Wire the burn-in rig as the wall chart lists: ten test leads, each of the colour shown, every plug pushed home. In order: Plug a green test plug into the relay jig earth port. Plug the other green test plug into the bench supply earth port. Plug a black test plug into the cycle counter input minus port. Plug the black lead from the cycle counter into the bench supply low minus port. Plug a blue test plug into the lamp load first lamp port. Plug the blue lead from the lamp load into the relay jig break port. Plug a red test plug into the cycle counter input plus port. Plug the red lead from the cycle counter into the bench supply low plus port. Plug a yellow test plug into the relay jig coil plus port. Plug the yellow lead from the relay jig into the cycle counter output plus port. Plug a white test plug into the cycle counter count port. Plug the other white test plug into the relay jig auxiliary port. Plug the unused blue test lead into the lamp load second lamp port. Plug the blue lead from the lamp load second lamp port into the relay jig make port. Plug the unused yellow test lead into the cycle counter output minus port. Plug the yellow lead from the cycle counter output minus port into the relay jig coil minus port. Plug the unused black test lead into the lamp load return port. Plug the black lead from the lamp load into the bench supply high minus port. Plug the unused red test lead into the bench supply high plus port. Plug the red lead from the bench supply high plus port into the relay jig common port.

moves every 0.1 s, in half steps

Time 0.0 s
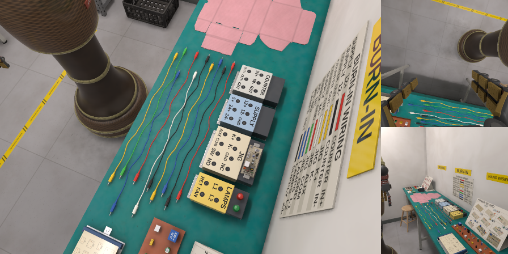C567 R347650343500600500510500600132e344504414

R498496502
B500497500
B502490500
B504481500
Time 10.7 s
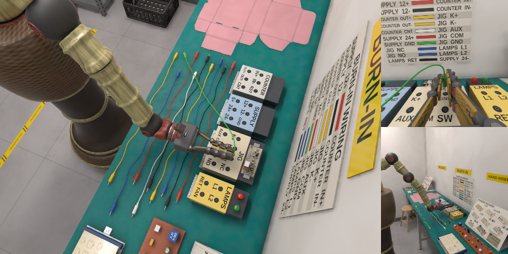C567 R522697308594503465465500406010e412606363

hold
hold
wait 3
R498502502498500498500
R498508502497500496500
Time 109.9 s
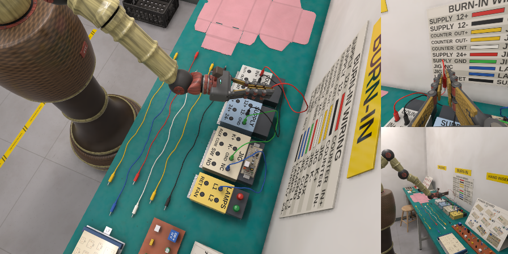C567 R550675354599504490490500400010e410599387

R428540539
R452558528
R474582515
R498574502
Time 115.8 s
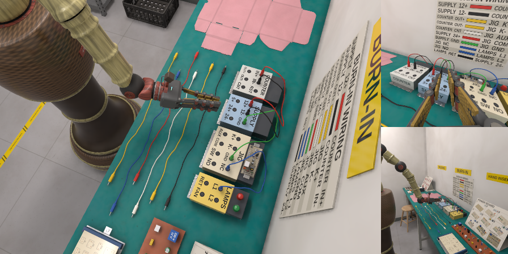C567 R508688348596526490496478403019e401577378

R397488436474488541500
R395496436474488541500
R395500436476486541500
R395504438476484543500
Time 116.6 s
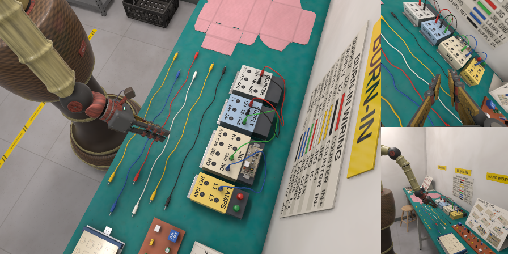C567 R464690321568573492538456419019e384548364

R393512436484476542500
R395512438486474545500
R399514440486472545500
R412518448489472541500
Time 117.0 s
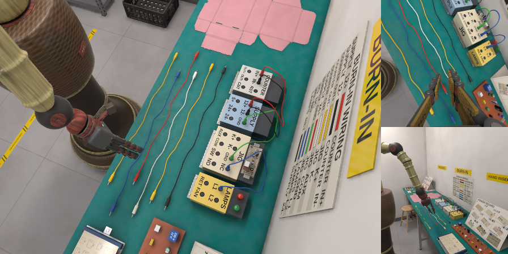C567 R442693307544589494565464433019e384539352

R425524456491474539500
R440524466493476535500
R457522476496480530500
R468518484497484524500
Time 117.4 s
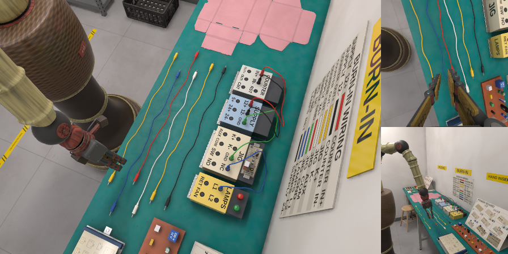C567 R429699299523597496582479447019e390536338

R471518488497486522500
R471518490497484522500
R471524488499484522500
R472528484499484520500
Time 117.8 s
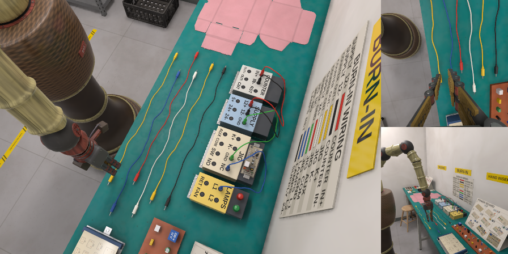C567 R423703297508600497590492457019e396538331

R476524487498488516500
R483516492498492512500
R492506497
R496500501
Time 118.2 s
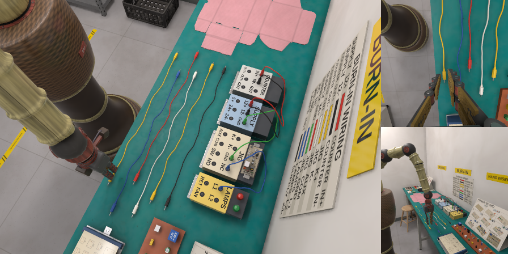C567 R420708294499600497593500463019e398542329

hold
hold
hold
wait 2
R499498504
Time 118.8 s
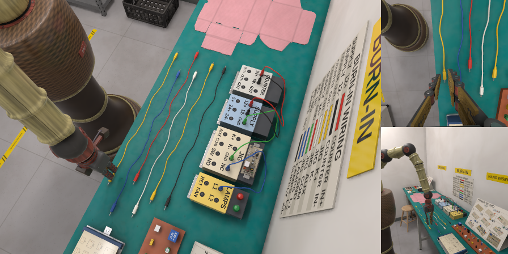C567 R420708294499600497593500463019e398542329

hold
hold
hold
R500506502
R498520502
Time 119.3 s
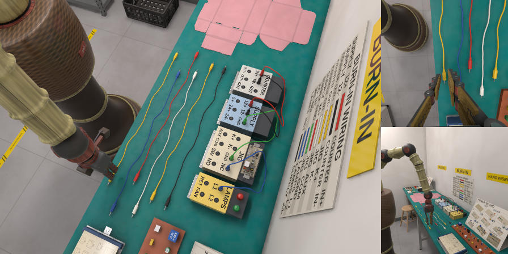C567 R420709294499600497593500463019e399543329

R498534502
R498538502
R500532502
R500522502
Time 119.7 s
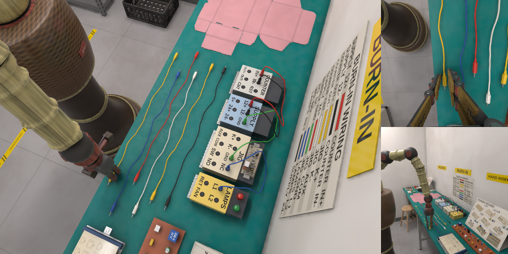C567 R420717294499600497593500463019e400550326

R500512502
R497506504
hold
hold
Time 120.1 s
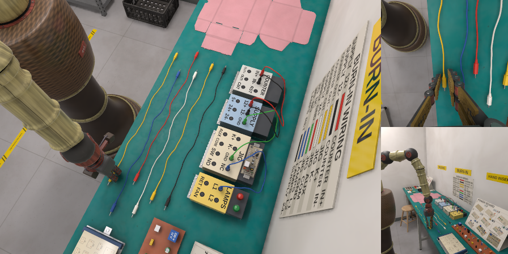C567 R420719294499600497593500463019e401552326

hold
R498500502500498502481
hold
R497500504500500500500
hold
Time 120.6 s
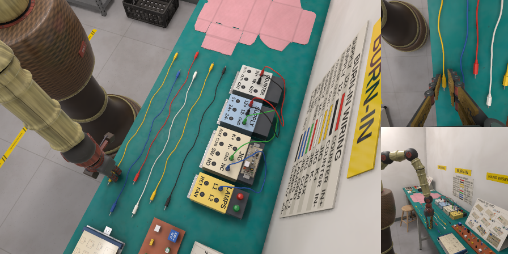C567 R420719294499600497593500464019e401552326

hold
hold
hold
hold
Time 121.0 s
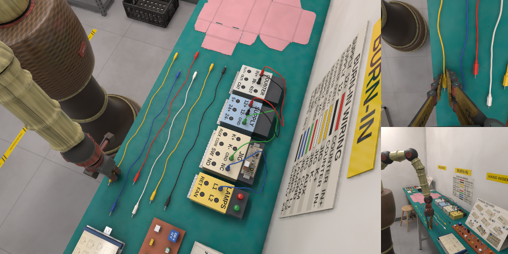C567 R420719294499600497593500463010e401552326

hold
hold
R498486502
R504472503498502498500
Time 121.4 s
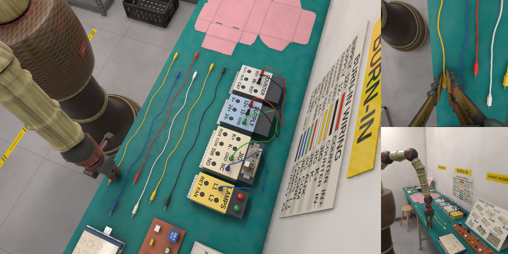C567 R420718294499600497593500464010e401551326

R518450504497510490500
R527436510496516483500
R535438509497518479500
R537450511499520478500
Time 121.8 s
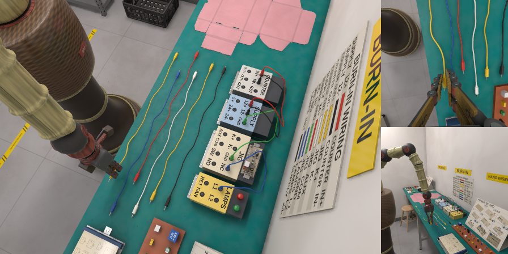C567 R425707296509599494589489455010e398541330

R537456509499520476500
R543456510499520474500
R552456515500524470500
R562456518502526468500
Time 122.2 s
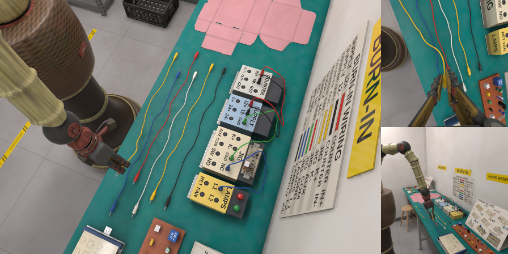C567 R437698298528595490574472439010e390538345

R576456522503528462500
R593456526506530456500
R607456530510532451500
R615456531513532449500
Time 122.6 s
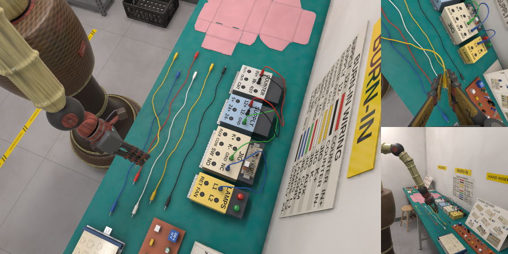C567 R454690303550586487552458425010e386542356

R617462533513532449500
R616468535515530449500
R616472537515528449500
R616474535516526452500
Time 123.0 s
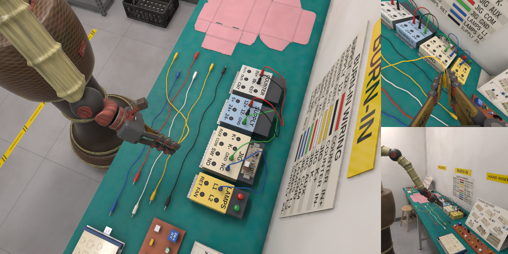C567 R480684310573566481518455412010e386554367

R614480539519524450500
R612484541521522448500
R607488544523520449500
R603494548525518447500
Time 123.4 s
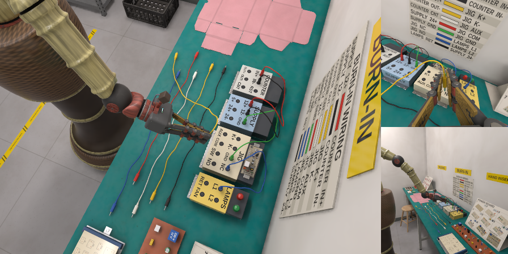C567 R504681318588540476489469406010e395568372

R590506548525514447500
R573522540523508451500
R559534530520506458500e585594481
R544548518516502468500
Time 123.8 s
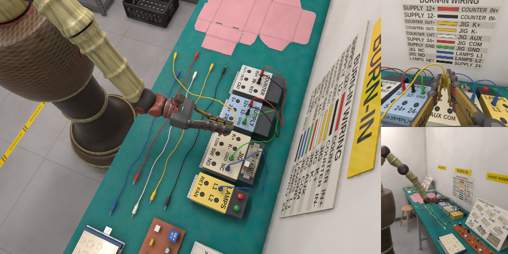C567 R522685326596512474475491404010e408588372

R535554507513502478500
R524548499508500487500
R519530496
R512514498
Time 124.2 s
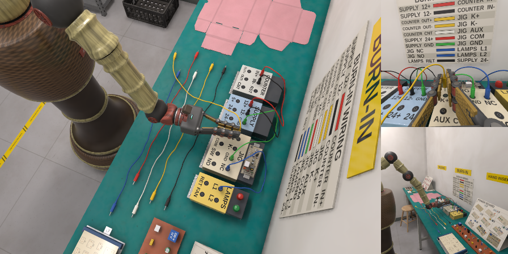C567 R529696326597503474474500403010e415603370

R508504499
R504500501
hold
hold
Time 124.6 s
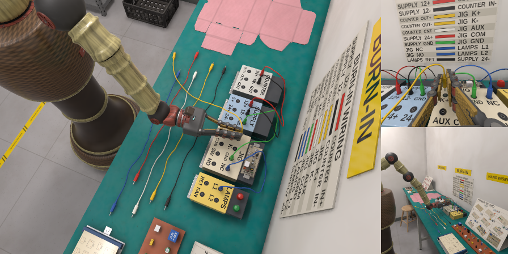C567 R530697325597504474474500403010e416605370

hold
hold
R498506502498500498500
R496514501496500497500
